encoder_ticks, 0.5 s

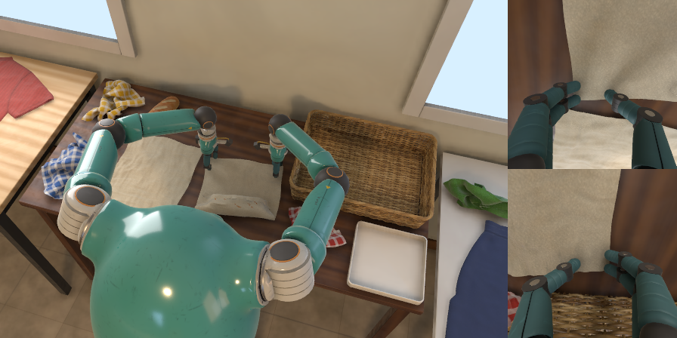R joints 82 30 -73 60 77 -78 38, 571 -97 783, 1 -1 -100, 99 17 1, 34, tips 0 -26 145, 12 26 147, -12 25 147. L joints 76 41 -70 79 -106 79 -118, 530 138 785, 2 0 -100, -99 -15 -2, 34, tips 0 26 146, 12 -25 147, -12 -25 147. Torso joints 467. Base. Camera -331 -261 2050, 56 15 -81, 29 -96 2
2976,2386,1223,2735,2924,1160,2475,34,0,-26,145,12,26,147,-12,25,147,2915,2511,1248,2943,846,2948,707,34,0,26,146,12,-25,147,-12,-25,147,467,0,0,2048

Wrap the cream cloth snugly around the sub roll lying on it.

2977,2378,1204,2716,2932,1180,2469,34,0,-26,145,12,26,146,-12,25,147,2909,2501,1243,2926,840,2937,699,34,0,26,146,12,-25,147,-12,-25,147,466,0,0,2048
